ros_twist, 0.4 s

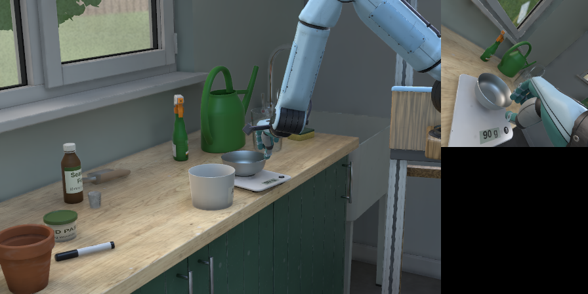R 135 -590 110, -42 -18 -89, -73 -51 45, 26, tips 15 26 124, 21 68 125, 4 68 125, -12 68 122, -28 69 109. Camera 1859 -144 594, -92 -31 -26, -32 95 -2

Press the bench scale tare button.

twist: {linear: {x: -0.073, y: 0.087, z: -0.017}, angular: {x: -0.04, y: -0.25, z: -0.22}}
gripper: {position: 0.026}
thumb: {thumb_x: 0.000, thumb_y: 0.000, thumb_z: 0.000}
index: {index_x: 0.000, index_y: 0.000, index_z: 0.000}
middle: {middle_x: 0.000, middle_y: 0.000, middle_z: 0.000}
ring: {ring_x: 0.000, ring_y: 0.000, ring_z: 0.000}
little: {little_x: 0.000, little_y: 0.000, little_z: 0.000}
